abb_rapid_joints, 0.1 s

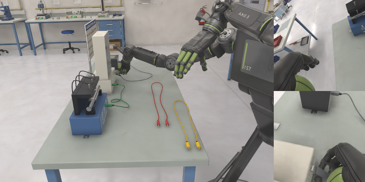R joints 47 44 37 41 -13 -71 80, 452 -782 920, 55 -1 -83, -48 -82 -31, 5, tips 18 31 106, 18 57 108, 7 45 62, -10 43 56, -22 42 51. L joints 109 17 -76 108 76 -103 88, 426 -11 1188, 0 0 -100, -100 0 0, 96, tips 15 12 123, 21 -106 124, 4 -106 125, -13 -107 122, -28 -104 102. Torso joints 455. Base. Camera 885 579 1446, -36 -84 -41, -91 40 -3
T_ROB_R: MoveAbsJ [46.9,43.5,36.6,40.9,-13.0,-70.9,79.5], vmax, fine, tool0;
T_ROB_R: g_MoveTo 4.6;
T_ROB_R: Set_thumb [17.5,31.3,106.1];
T_ROB_R: Set_index [18.4,57.2,107.8];
T_ROB_R: Set_middle [6.7,44.8,62.4];
T_ROB_R: Set_ring [-10.0,43.3,55.9];
T_ROB_R: Set_little [-22.0,41.9,50.8];
T_ROB_L: MoveAbsJ [108.7,16.7,-76.2,108.2,75.6,-103.0,87.7], vmax, fine, tool0;
T_ROB_L: g_MoveTo 96.0;
T_ROB_L: Set_thumb [15.0,12.0,123.1];
T_ROB_L: Set_index [21.1,-105.6,124.2];
T_ROB_L: Set_middle [4.0,-106.2,125.3];
T_ROB_L: Set_ring [-12.6,-106.9,121.5];
T_ROB_L: Set_little [-28.1,-104.4,102.2];
Set_torso [455.2];
Set_base [0.0,0.0,0.0];

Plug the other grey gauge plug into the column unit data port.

T_ROB_R: MoveAbsJ [47.1,43.6,36.5,40.7,-13.0,-70.9,79.5], vmax, fine, tool0;
T_ROB_R: g_MoveTo 0.0;
T_ROB_R: Set_thumb [17.2,33.1,104.9];
T_ROB_R: Set_index [19.3,50.4,105.0];
T_ROB_R: Set_middle [6.7,44.5,62.9];
T_ROB_R: Set_ring [-10.2,43.2,55.7];
T_ROB_R: Set_little [-21.3,41.1,51.6];
